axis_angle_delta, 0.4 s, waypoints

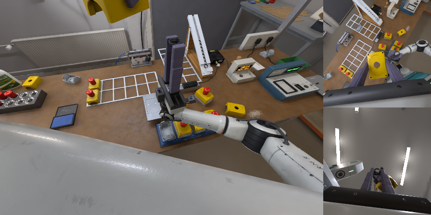R 362 37 427, 1 1 100, 87 50 -1, 25. L 368 144 501, 31 -15 -94, -41 -91 1, 62. Base. Head 13 57. Camera 137 15 545, 53 12 -84, 22 -98 0

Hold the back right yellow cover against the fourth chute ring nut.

right position: 0.1 0.0 0.0; rotation: -0.21 0.96 0.16 0.1; gripper: 1.5
left position: -1.0 -10.6 -1.5; rotation: 0.08 0.04 -1.00 1.7; gripper: 5.3
base: 0.0 0.0 0.0
